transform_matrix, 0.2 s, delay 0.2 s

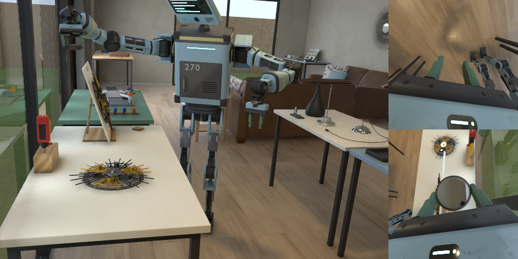R 547 -601 478, 54 37 -75, 57 -82 0, 77. L 417 361 114, 0 1 -100, -36 -93 -1, 45. Base. Camera 2324 348 598, -95 -16 -27, -18 98 5
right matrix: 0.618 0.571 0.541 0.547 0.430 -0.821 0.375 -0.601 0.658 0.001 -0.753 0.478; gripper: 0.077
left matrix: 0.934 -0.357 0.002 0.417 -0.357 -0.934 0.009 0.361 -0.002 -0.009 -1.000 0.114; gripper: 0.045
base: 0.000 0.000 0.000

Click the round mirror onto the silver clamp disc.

right matrix: 0.616 0.571 0.542 0.549 0.434 -0.821 0.372 -0.598 0.658 0.006 -0.753 0.479; gripper: 0.067
left matrix: 0.934 -0.357 -0.001 0.418 -0.357 -0.934 0.006 0.363 -0.003 -0.005 -1.000 0.112
base: 0.036 0.047 0.109
